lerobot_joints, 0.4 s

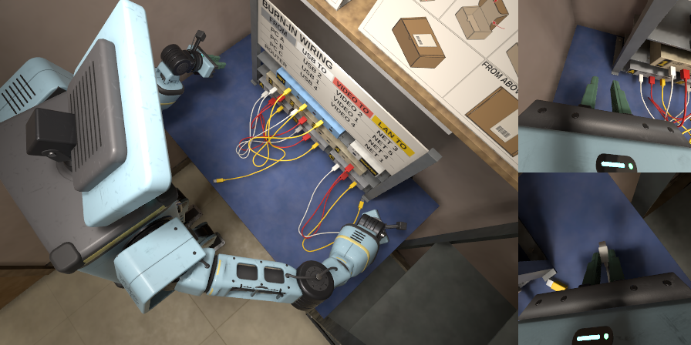R joints 78 52 -99 54 71 -35 43, 583 -567 16, 45 -22 -87, -42 -91 1, 15. L joints 26 2 -3 122 0 -90 3, 513 244 185, 72 0 -70, -1 -100 -1, 24. Torso joints 503. Base. Camera 161 -379 1166, 19 21 -96, 76 -65 0
{"right_j1.pos": 77.6, "right_j2.pos": 52.3, "right_j3.pos": -98.8, "right_j4.pos": 53.8, "right_j5.pos": 70.5, "right_j6.pos": -34.6, "right_j7.pos": 43.2, "right_grip.pos": 13, "left_j1.pos": 25.6, "left_j2.pos": 2.2, "left_j3.pos": -2.9, "left_j4.pos": 121.6, "left_j5.pos": 0.3, "left_j6.pos": -90.2, "left_j7.pos": 3.2, "left_grip.pos": 22, "t1.pos": 502.9, "forward.pos": 0.0, "left.pos": 0.0, "turn_left.pos": 0.0}

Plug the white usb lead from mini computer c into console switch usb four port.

{"right_j1.pos": 84.1, "right_j2.pos": 58.0, "right_j3.pos": -101.9, "right_j4.pos": 68.3, "right_j5.pos": 65.2, "right_j6.pos": -39.2, "right_j7.pos": 49.7, "right_grip.pos": 0, "left_j1.pos": 25.6, "left_j2.pos": 2.2, "left_j3.pos": -2.9, "left_j4.pos": 121.7, "left_j5.pos": 0.4, "left_j6.pos": -90.2, "left_j7.pos": 3.2, "left_grip.pos": 22, "t1.pos": 502.7, "forward.pos": 0.0, "left.pos": 0.0, "turn_left.pos": 0.0}
